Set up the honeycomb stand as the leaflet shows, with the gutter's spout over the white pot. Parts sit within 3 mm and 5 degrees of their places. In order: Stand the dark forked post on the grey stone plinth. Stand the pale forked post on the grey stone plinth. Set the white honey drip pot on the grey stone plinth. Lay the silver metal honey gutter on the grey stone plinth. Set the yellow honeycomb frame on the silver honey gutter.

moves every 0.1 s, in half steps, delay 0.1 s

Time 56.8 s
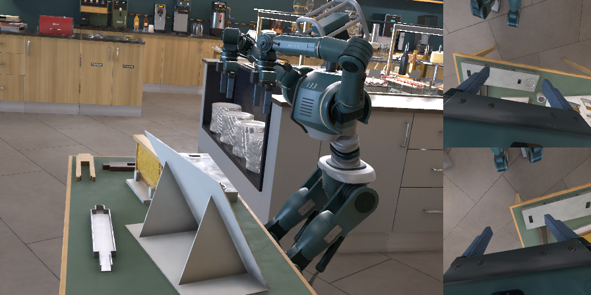C515 R510585757500600500520500402110e523542830 L539583690499600500521500402110e600529645

hold
R500494500 L500494500
R500480500e500482500 L500480500e500482500
R500464500e500464500 L500464500e500464500
R500456500e500454500 L500456500e500454500
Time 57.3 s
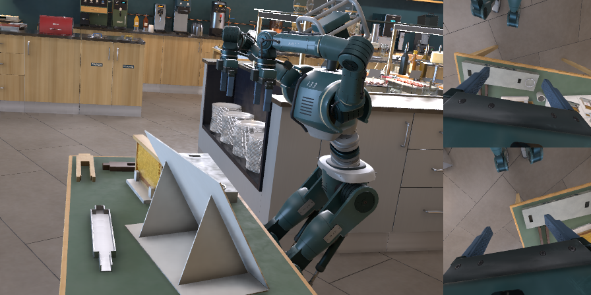C515 R510581757500600500520500402110e523538830 L539579690499600500521500402110e600526645

R500460500e500458500 L500460500e500456500
R500472500e498470501 L500472500e499468498
hold
hold
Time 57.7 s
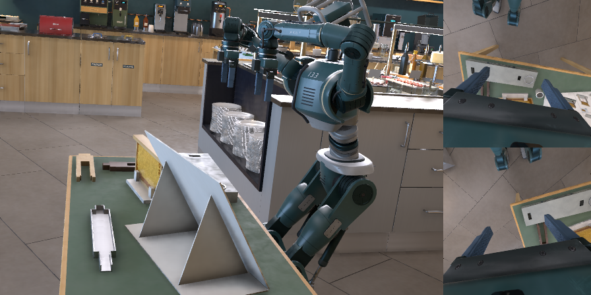C515 R510575757500600500520500402110e523532830 L539573690499600500521500402110e600519645

hold
hold
hold
B501501501
B507506506
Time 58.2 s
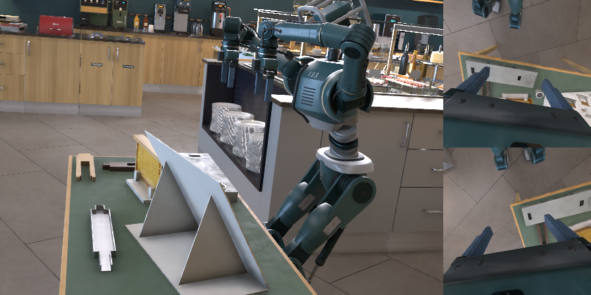C515 R510575757500600500521500402110e523532830 L539573690499600500521500402110e600519644

B515515513
B524524520
B529529525
B532532528
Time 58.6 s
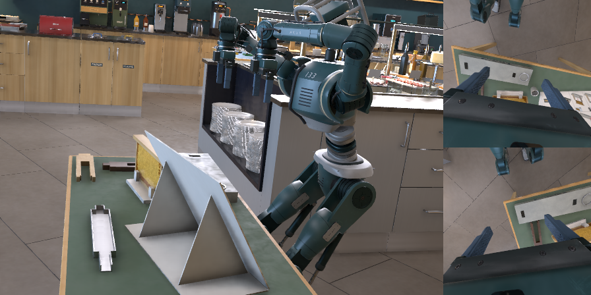C515 R504575741500600500526500403110e513532815 L537573676499600500526500403110e599519634

B532532529
B529529526
B524523521
B515515513
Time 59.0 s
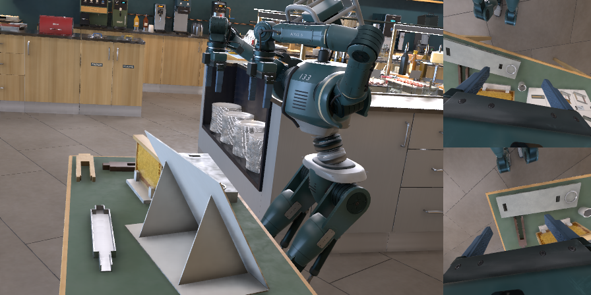C515 R496575718500600500533500406110e500532793 L534573655499600500533500406110e600519619

B507507506
hold
hold
hold
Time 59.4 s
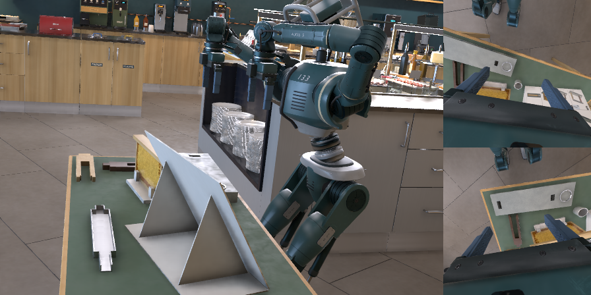C515 R496575715500600500534500406110e498532789 L534573653499600500534500406110e600519616

hold
hold
R490508500499500503500 L503494493
R474520498497500507462 L509488484
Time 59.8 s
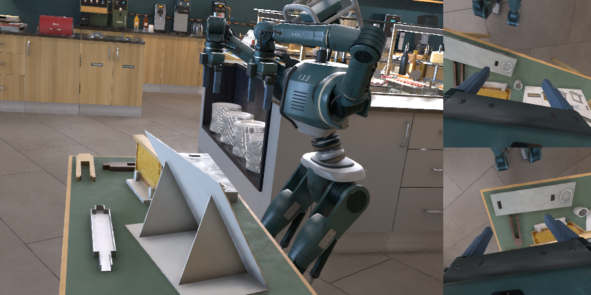C515 R495575715499600500534500406110e498532790 L534573652499600500534500406110e600519616

R453538495495502511500 L518488466
R435552493496502515500 L527494450
R421564493495504518500 L535508438
R415568492493504522500 L539522430
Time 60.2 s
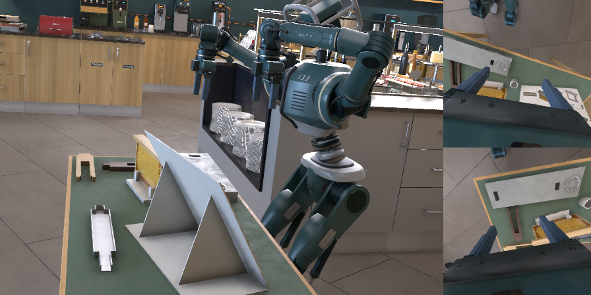C515 R483585714489599497532500405080e496537790 L539572643499600500534500406110e608525612

R412570492491502523500 L540534427499500498500
R412570492491502523500e488530501 L539540430
R413572493493504522500e489532498 L536540435
R415574492494504523500e488534493 L534538443501500497500
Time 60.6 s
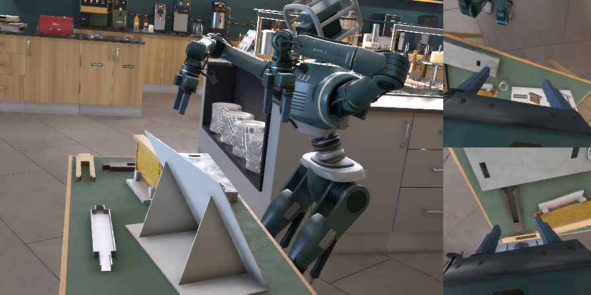C515 R464600712474596492530500405072e493544791 L547579628499600500534500406110e618539606

R417574491494502523500e489538491 L524528457
R417576491492502524500e489538488 L515520473
R420580492491502523500 L507510486
R423580494493504522500
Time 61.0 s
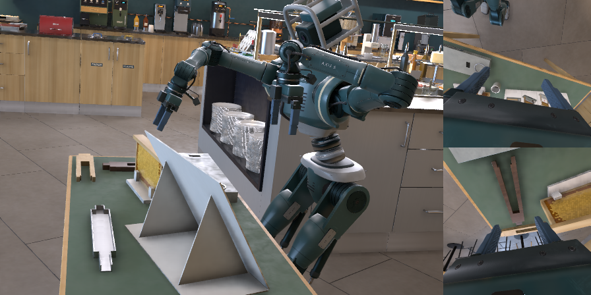C515 R447616710459590488528500404072e491553788 L551584622500600500534500406110e621547604

R433582494495504521500
R445580494493502519500
R459574494496502515500
R471562496497502509500
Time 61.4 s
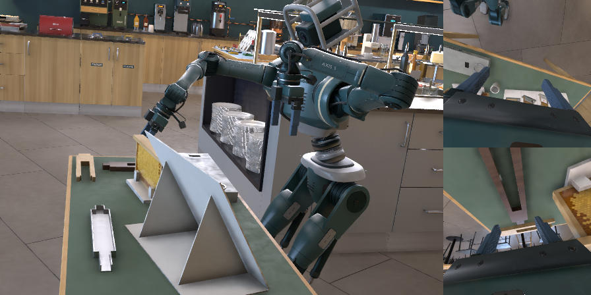C515 R435632709448584486526500403072e489563784 L551584622500600500534500406110e621547604

R482544495
R490528500
hold
R499504498
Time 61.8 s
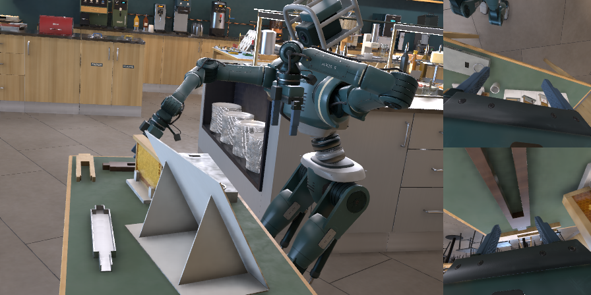C515 R433639709446583486525500403072e489567782 L551584622500600500534500406110e621547604

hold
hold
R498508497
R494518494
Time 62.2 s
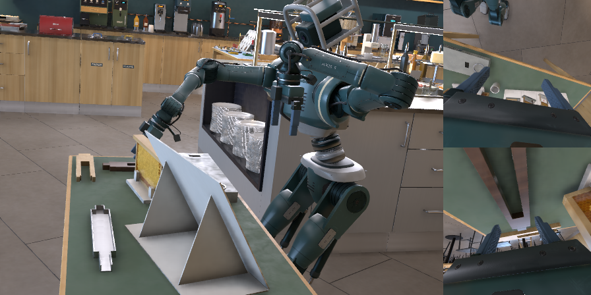C515 R433640708446583486525500403072e489567781 L551584622500600500534500406110e621547604

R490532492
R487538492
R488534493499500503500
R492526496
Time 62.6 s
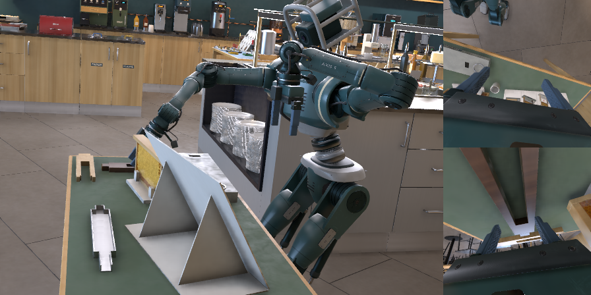C515 R430646706446583485525500403072e489572778 L551584622500600500534500406110e621547604

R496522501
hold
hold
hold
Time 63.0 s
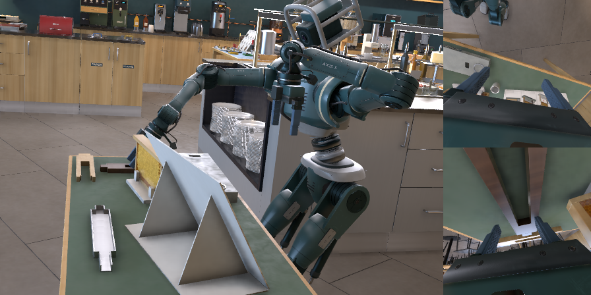C515 R430646706445582484526498403072e489572778 L551584622500600500534500406110e621547604

R502514506
R504504507506502498500 L497500499
R507490517
R506476530507500500510
R500464550
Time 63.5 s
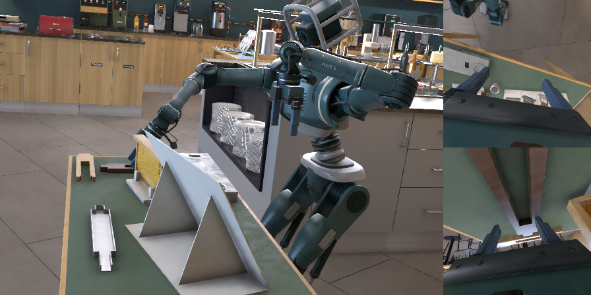C515 R431645708446583486525500403073e489570781 L551584622500600500534500406110e621547604

R498464569
R495464585502502499500
R498462593
R508454586501500497500
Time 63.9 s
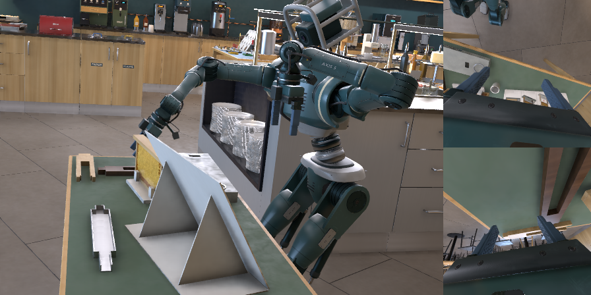C515 R430637723445583487525502403082e490564796 L551583622500600500534500406110e621547604

R518450573
R532454541
R543464507
R546484464e497482481
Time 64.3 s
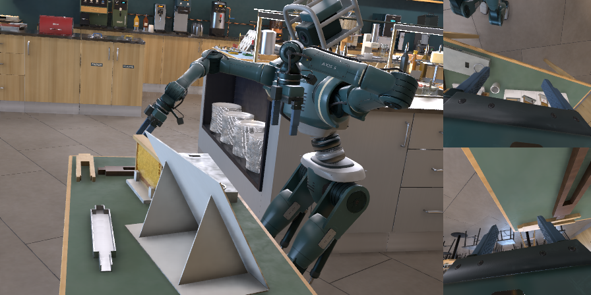C515 R435627735446583487525501403082e494559809 L551583622500600500534500406110e621547604

R544504434
R541522414502500499500
R535530409
R526538413
